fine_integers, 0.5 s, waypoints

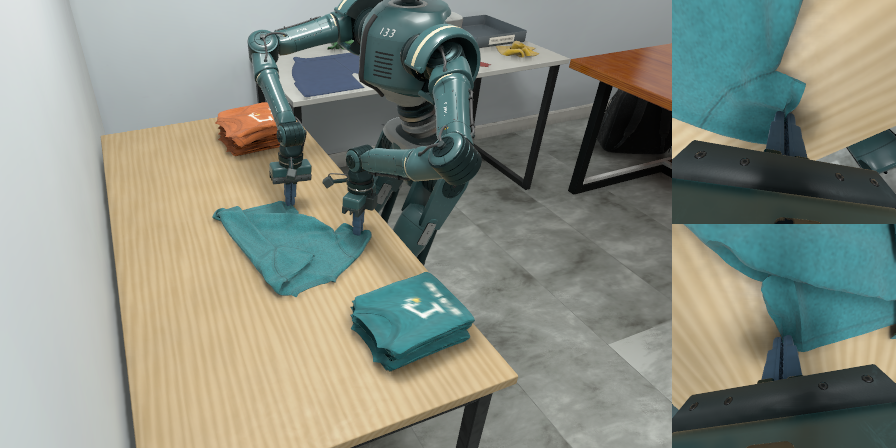R 390 15 795, 6 -1 -100, 99 -10 6, 2. L 276 226 794, 4 4 -100, -78 -62 -5, 3. Base. Camera 812 1251 1619, -34 -74 -57, -91 42 0
39050,1536,79450,22980,20700,677,193,27606,22564,79386,-27858,13393,-283,253,0,0,0

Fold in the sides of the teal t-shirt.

39229,1215,79395,22989,20671,678,42,27786,22749,79237,-27865,13337,-231,23,-6,21,0
